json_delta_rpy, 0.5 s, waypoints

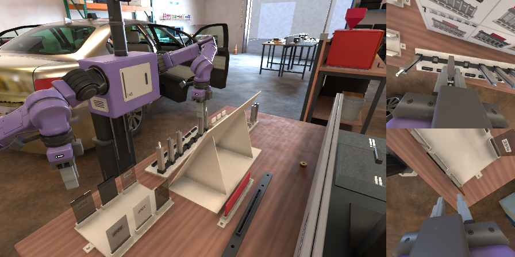R 320 -500 149, 0 0 -100, 81 -58 0, 30. L 438 61 164, 0 1 -100, 0 -100 -1, 17. Base. Camera 837 -738 537, -43 78 -45, 88 48 -1

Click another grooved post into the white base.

{"right": {"position": {"x": -0.1, "y": 0.0, "z": 0.1}}, "left": {"position": {"x": -42.5, "y": -73.5, "z": -22.4}, "rotation": {"roll": -0.4, "pitch": -0.3, "yaw": 1.1}, "grip": 0.00}}
